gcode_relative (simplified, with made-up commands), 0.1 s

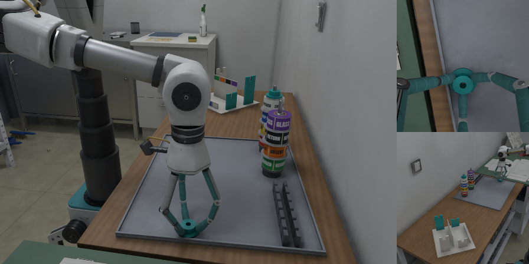R 511 -605 25, 0 0 -100, 58 82 0, 29, tips 0 -20 200, 18 10 200, -18 10 200. Base. Camera 604 -1086 466, -14 90 -42, 99 16 1

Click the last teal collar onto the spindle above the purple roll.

G91 G1 X0.0 Y0.0 Z0.0 A0.0 B0.0 C0.0 S10.4
M100 (thumb) 0.0 5.6 -2.0
M100 (index) -6.7 -3.7 -2.6
M100 (middle) 6.7 -3.6 -2.6
